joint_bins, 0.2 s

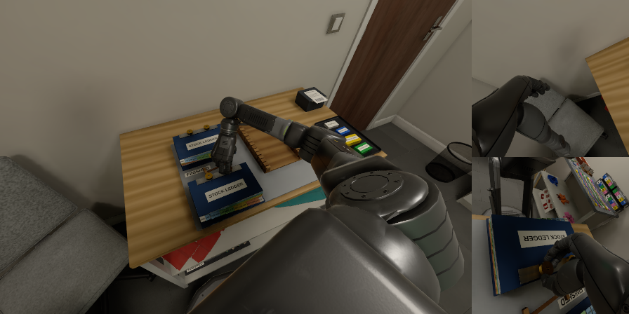R joints 43 45 -43 76 93 -100 -103, 411 -291 83, 0 0 -100, -56 83 0, 18, tips 14 30 123, 23 65 125, 6 62 123, -10 40 64, -21 39 57. L joints 86 34 -50 97 58 -106 47, 526 173 440, 0 0 -100, -100 0 0, 96, tips 15 12 123, 21 -106 124, 4 -106 125, -13 -107 122, -28 -104 102. Torso joints 376. Base. Head -38 50. Camera 56 -48 663, 50 -40 -77, -62 -79 0

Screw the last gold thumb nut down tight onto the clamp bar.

100 150 144 159 132 183 199 6 128 130 127 128 126 127 128 127 127 128 128 126 129 128 127 128 128 128 128 128 128 128 255 128 128 128 128 128 128 128 128 128 128 128 128 128 128 128 128 128 128 128 128 128
